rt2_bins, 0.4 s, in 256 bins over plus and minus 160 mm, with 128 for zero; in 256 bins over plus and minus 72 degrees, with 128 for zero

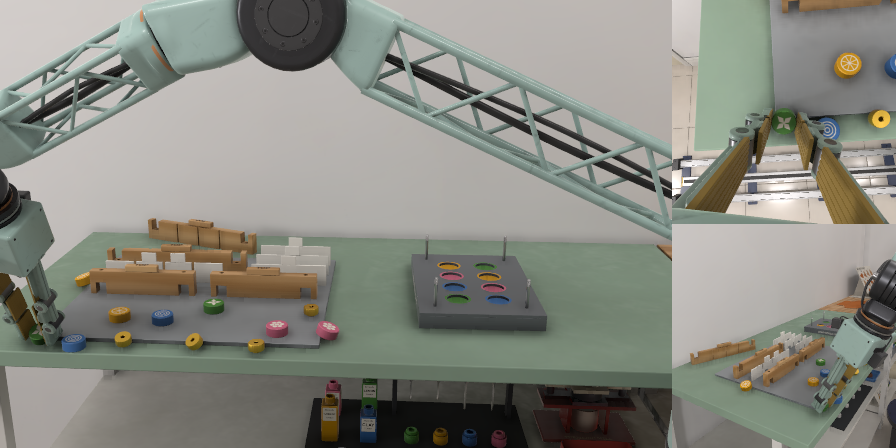R 983 440 32, 27 -33 -90, -89 -44 -10, 35. Base. Camera -81 958 530, 62 -73 -29, -76 -65 0

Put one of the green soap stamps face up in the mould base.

0 128 128 135 128 128 128 221 128 128 128
